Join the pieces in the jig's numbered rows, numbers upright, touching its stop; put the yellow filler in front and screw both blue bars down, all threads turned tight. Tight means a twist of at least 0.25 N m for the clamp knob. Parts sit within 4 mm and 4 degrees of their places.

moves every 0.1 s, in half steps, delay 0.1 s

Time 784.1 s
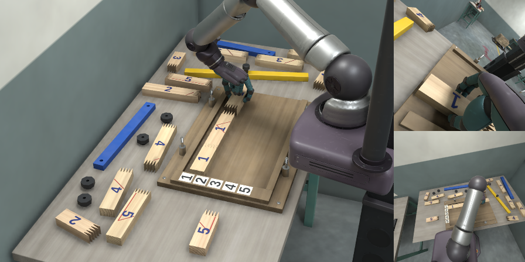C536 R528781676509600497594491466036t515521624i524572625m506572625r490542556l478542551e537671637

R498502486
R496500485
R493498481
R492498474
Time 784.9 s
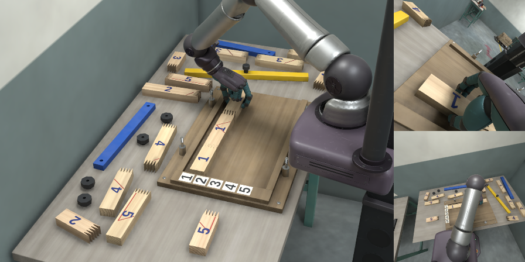C536 R526782670508600499594492467036t516521624i524572625m506572625r490542556l478542551e535668634

hold
hold
R501498496t502521495i498489498m500490497
Rt499500500i500499500m500499500
Rt500498500i500502500m500502500
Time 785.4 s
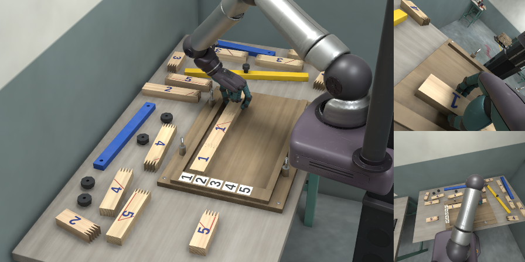C536 R525782669508600499594492467037t516520624i524572626m507572625r490542556l478542551e535668634

Rt500497500i500504500m500504500
Rt500491500i500510500m500510500r500499502l500499501
Ri500508500m500508500r500497503l500500503
R502498500501500504500t499497500i500503500m500503500r500499506l500499504
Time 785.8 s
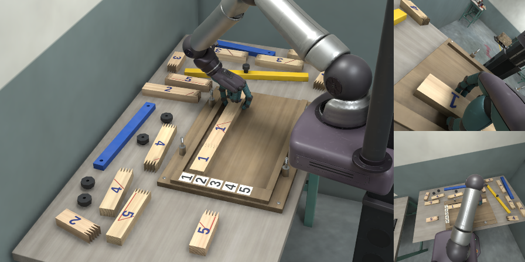C536 R525782669508600499594492467052t516513625i524580626m507579626r490541557l478541552e535668634

R504496501504500511500r500499504e517482505
R504492499507500521500t499502500r500500503l501497504
R506490499509500530500r500500502l501498503e534446493
R507488497512502538500t500501500r500500502l501499503e535432481
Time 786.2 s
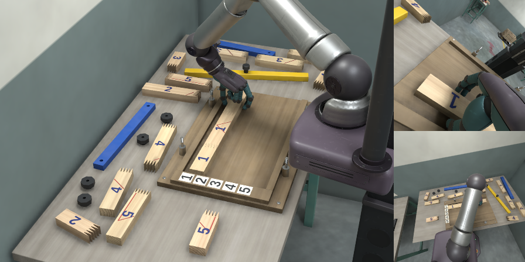C536 R525782669501600501594499467053t515512625i524581626m507580626r490540562l478539557e537665634

R505488497513502543500r500500502e540430480
R505486497515502543500r500500502
R504488499514500539500r500500502
R498490502510500528500
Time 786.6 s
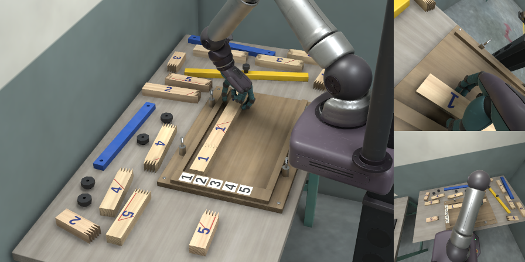C536 R525780669478597508591523467053t515513625i524581626m507580626r490540565l479539559e543654631

R487494504505500519500
R472496510
R460498510
R459498491
